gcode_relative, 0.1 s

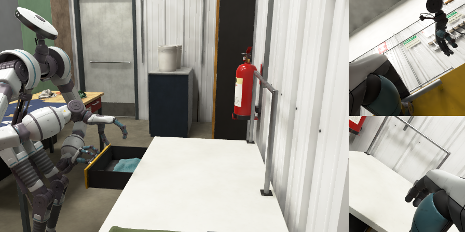R 609 -244 962, 41 4 -91, 91 8 41, 81, tips 21 8 153, 30 108 155, 6 109 154. L 381 19 734, 99 -6 -11, -11 2 -99, 6, tips 21 -46 152, 26 -61 152, 5 -84 155. Base. Camera 1114 -1736 1502, -13 96 -26, 99 13 0

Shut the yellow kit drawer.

T1 G91 G1 X0.0 Y0.0 Z0.0 A0.0 B0.0 C0.0 S80.8
T2 G91 G1 X4.3 Y0.2 Z0.0 A0.0 B0.0 C0.0 S0.1
